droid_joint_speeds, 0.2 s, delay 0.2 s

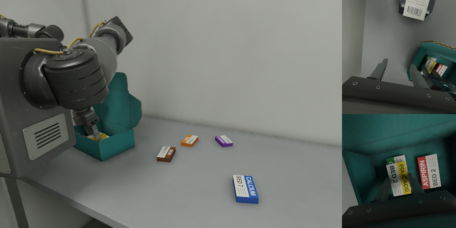R joints 108 -11 -117 107 -67 -1 50, 448 2 41, 23 -11 -97, -42 -91 0, 47. L joints 118 21 -111 106 -70 16 -22, 530 151 174, 12 -3 -99, -28 -96 -1, 60. Torso joints 636. Base. Camera -331 -572 403, 92 26 -29, 26 -96 -4

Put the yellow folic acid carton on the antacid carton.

[0.00, 0.01, 0.01, 0.00, 0.00, 0.02, -0.01, 0.42, 0.00, 0.00, 0.00, 0.01, 0.00, 0.00, 0.01, 0.46, 0.000, 0.000, 0.000, 0.00]
